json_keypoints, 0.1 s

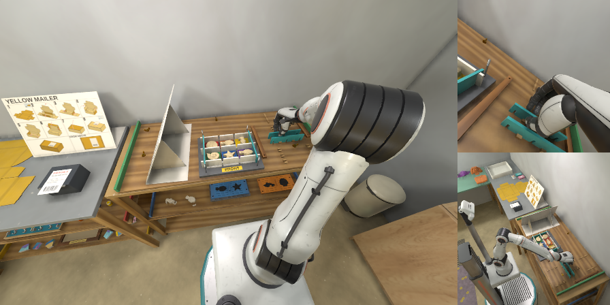R 616 -247 64, 10 0 -99, 99 0 10, 13, tips 21 49 176, 34 83 178, 9 84 178, -14 57 94, -30 55 85. Base. Camera 17 143 652, 64 -10 -77, -16 -99 0
{"arm": {"points": [603.3, -247.0, 183.3, 599.1, -246.7, 62.3, 632.0, -246.7, 65.6], "thumb": [21.2, 49.1, 176.5], "index": [33.6, 83.4, 177.8], "middle": [8.9, 83.6, 177.6], "ring": [-13.8, 57.3, 93.7], "little": [-30.5, 55.3, 84.9]}, "base": [0.0, 0.0, 0.000]}

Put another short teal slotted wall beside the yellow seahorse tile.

{"arm": {"points": [603.3, -246.9, 183.3, 603.2, -246.7, 62.6, 627.8, -246.7, 65.1], "thumb": [21.2, 54.1, 176.5], "index": [33.6, 79.4, 177.8], "middle": [8.9, 79.6, 177.6], "ring": [-13.9, 57.7, 93.4], "little": [-30.2, 55.3, 85.0]}, "base": [0.0, -0.1, 0.000]}
